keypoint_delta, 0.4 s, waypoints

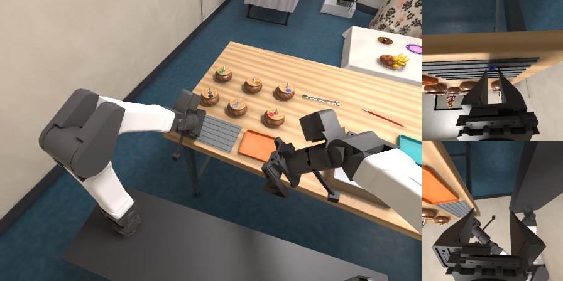R 168 514 212, -61 77 18, -49 -19 -85, 75. L -60 624 466, 25 76 60, -93 2 36, 23. Camera 1495, 0 83 56, 100 0 0

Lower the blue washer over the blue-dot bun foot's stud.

R500500500 L501504501499501499500501499
